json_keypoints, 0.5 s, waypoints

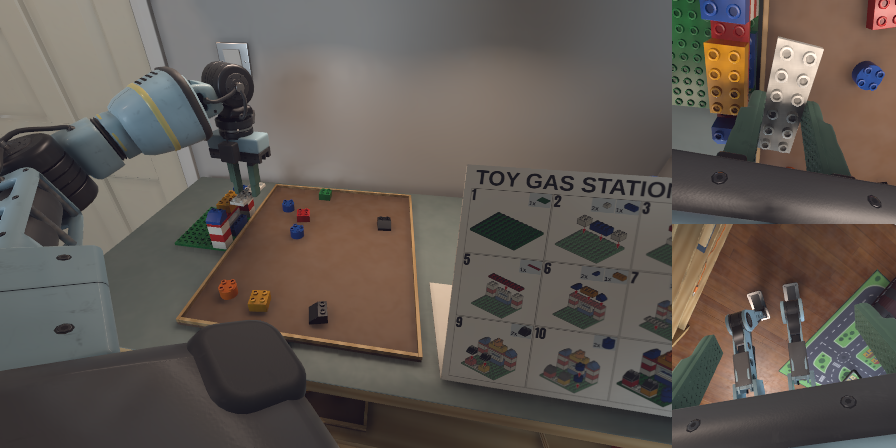R 339 -135 178, 0 0 -100, 0 -100 0, 110. L 375 646 121, 0 0 -100, 59 -81 0, 31. Base. Head 53 34. Camera 182 71 424, 50 66 -57, 80 -60 0
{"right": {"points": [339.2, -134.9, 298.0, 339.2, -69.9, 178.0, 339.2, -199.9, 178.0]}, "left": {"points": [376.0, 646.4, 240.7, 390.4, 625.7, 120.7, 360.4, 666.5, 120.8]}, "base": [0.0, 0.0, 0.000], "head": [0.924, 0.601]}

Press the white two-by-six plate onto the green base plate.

{"right": {"points": [339.4, -134.9, 297.9, 339.5, -69.9, 177.9, 339.4, -199.9, 178.0]}, "left": {"points": [309.0, 751.2, 257.0, 314.1, 743.2, 136.9, 301.4, 758.7, 137.0]}, "base": [0.0, -0.1, 0.000]}
